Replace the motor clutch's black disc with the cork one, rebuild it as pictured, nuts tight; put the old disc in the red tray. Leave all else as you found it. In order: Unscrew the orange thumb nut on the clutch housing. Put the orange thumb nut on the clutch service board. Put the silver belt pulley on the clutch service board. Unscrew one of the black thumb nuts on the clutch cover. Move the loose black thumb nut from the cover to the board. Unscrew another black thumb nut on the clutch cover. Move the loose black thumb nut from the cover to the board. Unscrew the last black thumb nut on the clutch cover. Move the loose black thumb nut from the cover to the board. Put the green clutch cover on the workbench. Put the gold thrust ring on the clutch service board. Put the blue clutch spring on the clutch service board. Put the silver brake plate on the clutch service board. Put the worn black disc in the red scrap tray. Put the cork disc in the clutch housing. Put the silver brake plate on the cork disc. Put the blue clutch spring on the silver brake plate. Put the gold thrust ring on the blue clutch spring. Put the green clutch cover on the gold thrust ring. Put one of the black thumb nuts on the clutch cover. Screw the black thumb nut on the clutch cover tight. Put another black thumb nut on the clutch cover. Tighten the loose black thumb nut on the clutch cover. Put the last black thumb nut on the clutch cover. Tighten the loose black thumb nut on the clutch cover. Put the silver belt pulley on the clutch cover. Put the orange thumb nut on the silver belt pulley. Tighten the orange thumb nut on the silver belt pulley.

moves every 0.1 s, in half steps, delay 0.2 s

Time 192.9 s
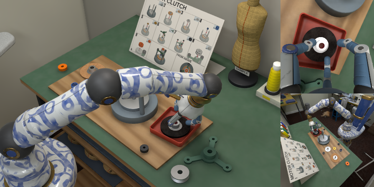C541 R523756505468587537574499567056t500463647i531518647m470518647e470675456

R495424508500496500500
R487408515
R478404522500496500500
R469408531500494500500
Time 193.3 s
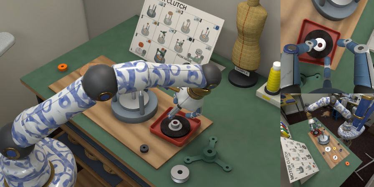C541 R522743506468588536572498569055t500464647i531518647m469518647e466670458

R460414542500494502500
R451426552500494502500
R444438559500494500500
R437450566500494500500
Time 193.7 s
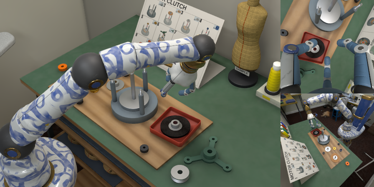C541 R514723514467588534570498571055t500464647i531518647m469518647e459663462

R433460570502494502500
R431472572502494502500
R429480574500494500500
R427488575500494500500
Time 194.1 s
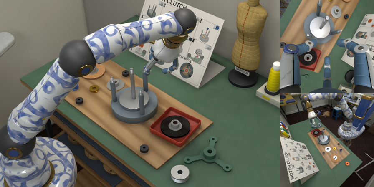C541 R498712531465588533566498575055t500464647i531518647m469518647e452657467

R427494575500494500500
R429498576502494502500
R429498576502494502500
R429500574500494500500e489500527
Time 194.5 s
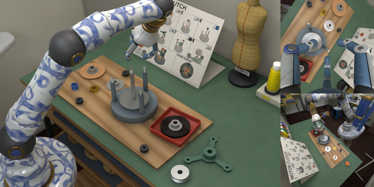C541 R482711548463588531563499578055t500464647i531518647m469518647e446654473

R427504575500494500500
R429508576502494500500
R429514574502494500500
R431526572502494500500
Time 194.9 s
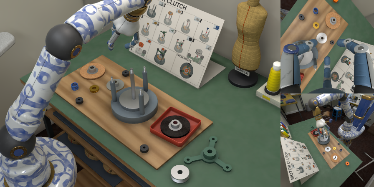C541 R468711563462588529559499581055t500464647i531518647m469518647e443654480

R433536570500494500500
R438548564500496500500
R444562557502496500500
R453574548502496500500
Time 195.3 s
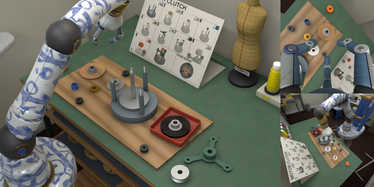C541 R452718579461588527555499583055t500464647i531518647m469518647e442658490

R462586539502496500500
R473592528502496500500
R484592517502496500500
R493578509500496500500
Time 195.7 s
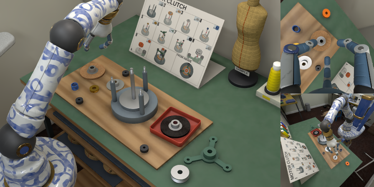C541 R443736589460588526552499585055t500464647i531518647m469518647e443664498

R498554504500496500500
R498530500
R500512500
hold
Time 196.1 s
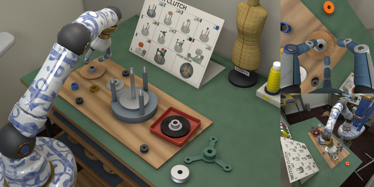C541 R441751591458587525549499587055t500464647i531518647m469518647e446669502

hold
hold
hold
R502514500
R502528500
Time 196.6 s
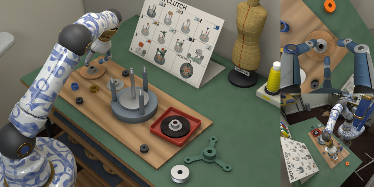C541 R441751591459587525550498587055t500464647i531518647m469518647e446669502

R502536500
R500536500
R500528500
R500522500
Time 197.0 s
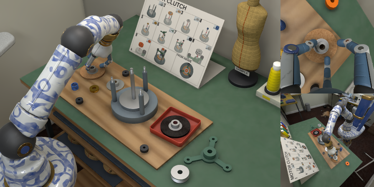C541 R441758591459587525550498587054t500464647i531518647m472517646e448672504

Rt500506500i496498500m500498502
Rm498498503
Rt500502500i496498500m497498503
R496508502t500500499i496497500m497498503
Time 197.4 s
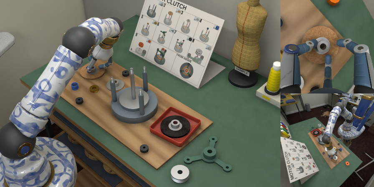C541 R442760591459588525550498587044t500467647i528516647m481515644e448673504

R496508502i496497500m497498503
Ri496498500m497498503
Ri496498500m497498503
Ri496498500m498498503
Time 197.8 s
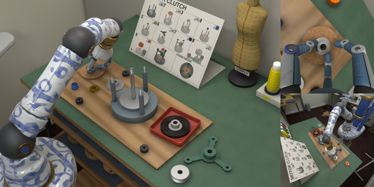C541 R442761591459588525550498587038t500466646i523513647m485512644e448673504

Ri496498500m498498503
Ri496498500m498498503
Ri496498500m499498502
Ri496497500m499498502
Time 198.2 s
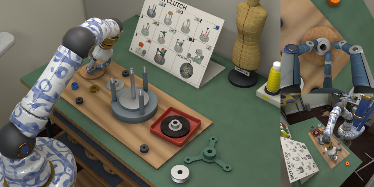C541 R442761591459588525550498587032t500466646i520511647m488510644e448673504

Ri496497500m499497502
Ri496497500m499497502
Ri495498500m500497502
Rt500499500i495498500m496500501
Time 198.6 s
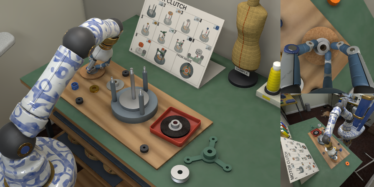C541 R442761591459588525550498587026t500466646i515508647m491507645e448673504

Ri495498500
Ri495497500
Rt500502500i497498499m499498501
Rt500507499i492495495m505495498
Rt500512497i487491490m511492494
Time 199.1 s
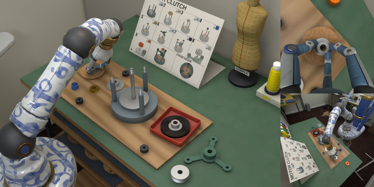C541 R442761592459588525550498587022t500466646i510507647m491507645e448673504

Rt500513496i485490489m513491492
Ri488490491
Rm509490493
R500502500i491490493
R500504500i492490494m507490494
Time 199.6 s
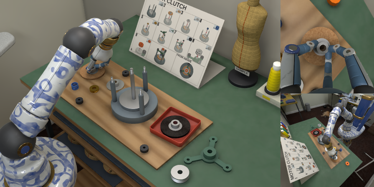C541 R441761591459588525549499587017t500467646i506506645m496507644e448673504

hold
hold
R500488500
R500472500
R500446498t500512496i496492496m504491496
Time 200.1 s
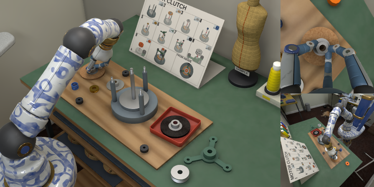C541 R441760591458588525550499587016t500466646i505505645m496506643e448673504

R504424498t500510497i499494498m501492497
R506408497t500512496i497493496m503491496
R509402493t500513496i495492496m504490495e490476479
R517400490t500515495i494491494m506489494
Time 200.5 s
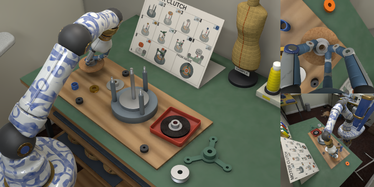C541 R442745591459588525550498587017t500466646i506505645m495506643e445667501

R525402486i494491495
R532406481t500514495i495491495m505489494
R543414474
R558428465
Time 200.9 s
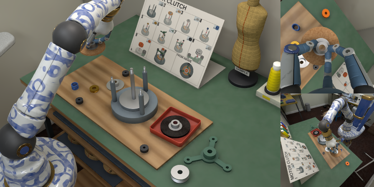C541 R447724588459588525550498587016t500466646i506504644m496505643e443663497

R568444458
R577464453i496492496
R583484450
R587494448m504489495
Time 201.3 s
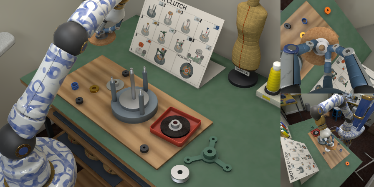C541 R464710577459587525550498587016t500465646i506504644m496505643e447663493

R587500448
R581502451
R573504455i497492497m503488495
R553510467
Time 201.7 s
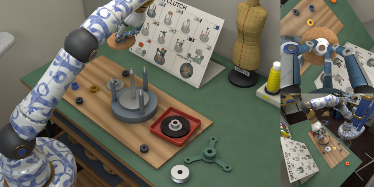C541 R481710567458587525550498587017t500465646i506504644m496505643e454668491

R530512481
R513508491
hold
hold
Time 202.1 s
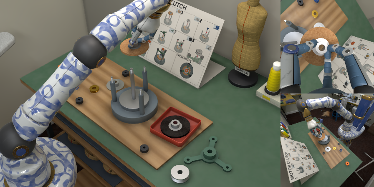C541 R489712562458587525550499587017t500465646i506504645m495505643e458672490

hold
R498498484t500516495i498493497m503488495
R495498465
R494496441
R491498423
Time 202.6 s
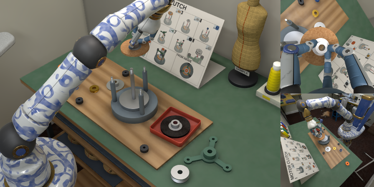C541 R488712560458587525550499587017t500465646i506504645m495505643e457668486

R490498415
R491500421
R494504441
R495506463
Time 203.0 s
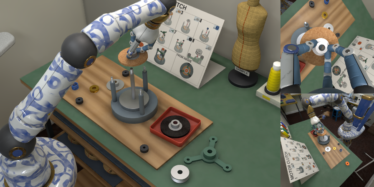C541 R486712543459587526550498587017t500465646i507504645m495505643e451657472

R500504484
R500502496
hold
hold
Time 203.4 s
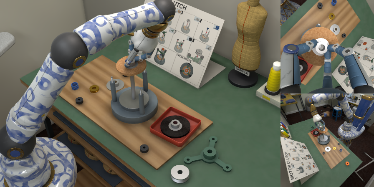C541 R486714536459587525550498587017t500465646i506504645m495505643e449655469

hold
R500504500
R500508500
R500510500
R500510500
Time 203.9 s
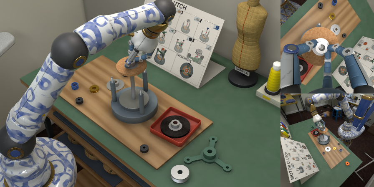C541 R485715536459587525550499587017t500465646i506504645m495505643e449655469

R500510500
R500510500
R500510498
R500510498
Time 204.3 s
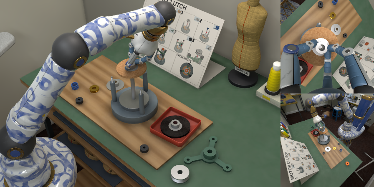C541 R485717536458587525550499587017t500465646i506504645m495505643e449656469

R500508500
R500508500
R500510500
R500510500
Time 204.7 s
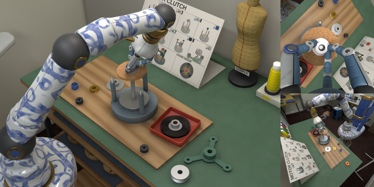C541 R485719536458587525550499587017t500465646i506504645m495505643e450656469

R500510500
R500512500e507504495
R500506500
hold
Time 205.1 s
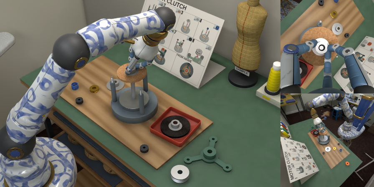C541 R485722536458587525550499587017t500465646i507504645m495504643e450656468

hold
R500512500
R500524500
R500534500
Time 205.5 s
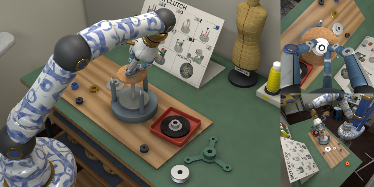C541 R485723536459587525550499587017t500465646i507504645m495504643e451657468

R500540500
R500542500
R500540500
R500540500
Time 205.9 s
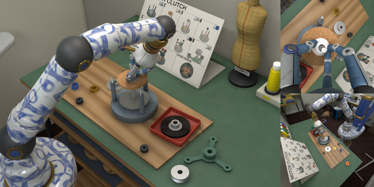C541 R485732536458587525550499587017t500465646i506504645m495504643e453658468

R500542500
R500542500
R500540500
R500540500
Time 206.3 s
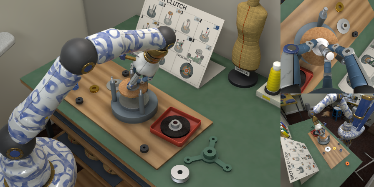C541 R485742536458587525549499587017t500465646i506504645m495504643e455660469

R500536500
R500524500
R500516500
R500508500
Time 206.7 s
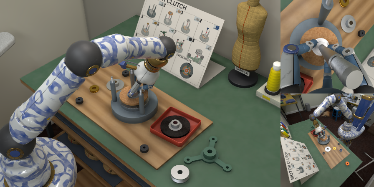C541 R485749536458587525550499587017t500465646i506504645m495504643e457663469

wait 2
Rt500508498i499497499m502495498
R500498500t500500499i499500500m500500501
R500496500t500499500i501500500m499500500
R498494500t500499500i502500500m499501500
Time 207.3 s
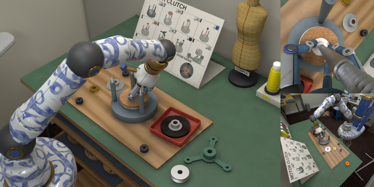C541 R486750536458587525550499587017t500465646i507504645m495505644e458663469

R498492500t500499500i502501499m498501499
R500490500t500498500i502501499m498501499
R500488500t500492500i512507501m486507501
R500490500t500491500i519511501m479511502
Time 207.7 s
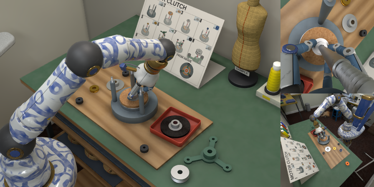C541 R485749536458587525550499587022t500462646i509505645m493506643e457662469

R500490500t500494501i519511502m480510503
R500490500500498500500t500499500i513508501
Rt500503500m493503501
R500498500t500504500i503502500
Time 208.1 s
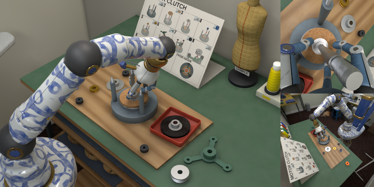C541 R485746536458587525549499587057t500454647i527516646m473516646e456662469

Rt500504500
Rt500504500
Rt500505500
R500496500t500505500
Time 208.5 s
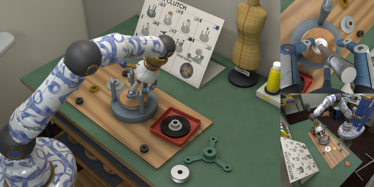C541 R485746536458587525549499587059t500459647i530518646m470518646e456662469

R500484500t500504500
R500468500
R500450500
R500438500
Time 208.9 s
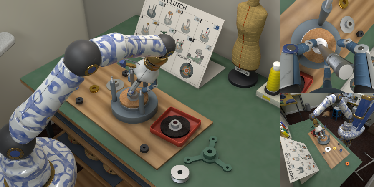C541 R485744536458587525549499587055t500464647i530518646m469518646e455660469

R500434500
R500434500
R500434500
R500434500t500498500i503501500m498501500
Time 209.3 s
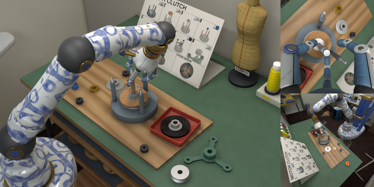C541 R485730536459588525549498587055t500464647i530518646m469518646e451657469

R498434504
R493438511500500498500t500498500i502501500m498501500
R477454536500500496500
R458472564501502494500
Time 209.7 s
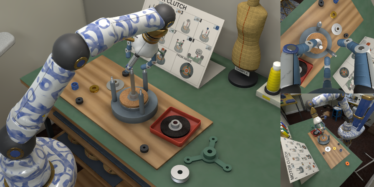C541 R485714537459588525549498587059t500463647i533519646m468519646e448655469

R450488580501502492500
R448500581499500490500
R450522580499502490500
R453544572501502490500e494502526
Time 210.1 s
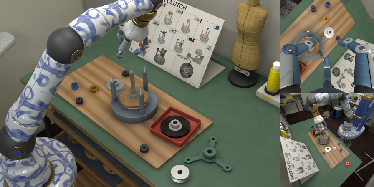C541 R475711553465590524549496587060t500462647i533519646m467519647e444654476

R465566555501502490500
R474582538501502488500
R481592526501502488500
R488596517499502488500
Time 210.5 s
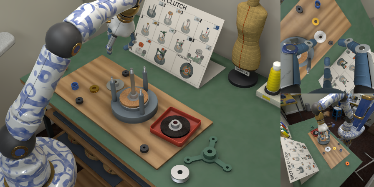C541 R468722565471593524550493586060t500462647i533519646m467519647e443655482

R495592510499502490500
R496582504501502490500
R496562500501502490500
R498538500
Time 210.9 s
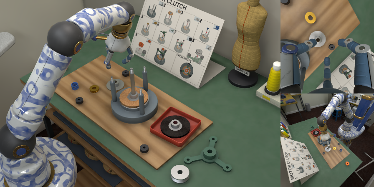C541 R465742569479595524550489586060t500462647i533519646m467519647e444657486

R500518500500500496500
hold
hold
hold
